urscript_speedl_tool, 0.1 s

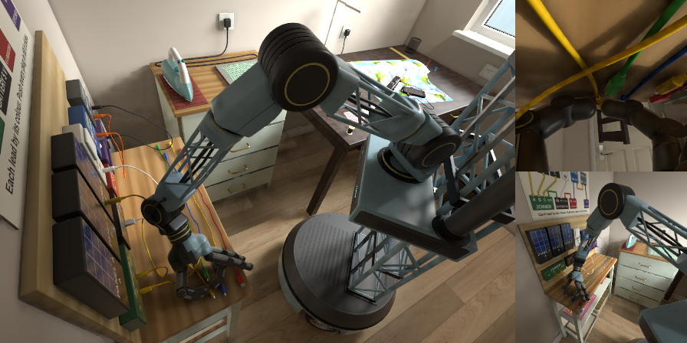R -56 768 218, 47 71 -52, 81 -12 57, 5, tips 0 -18 157, 30 121 160, 0 10 160, -30 121 160. Base. Camera 1519, 8 75 66, 99 -10 0

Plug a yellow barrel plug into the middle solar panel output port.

speedl(in_tool([-0.041, 0.013, -0.047, 0.00, 0.00, 0.00]), a=5)
rq_move(255)
set_thumb([0.000, -0.030, 0.023])
set_index([0.000, -0.039, 0.025])
set_middle([0.000, 0.044, 0.036])
set_ring([0.000, -0.043, 0.032])
set_base([0.000, 0.000, 0.00])
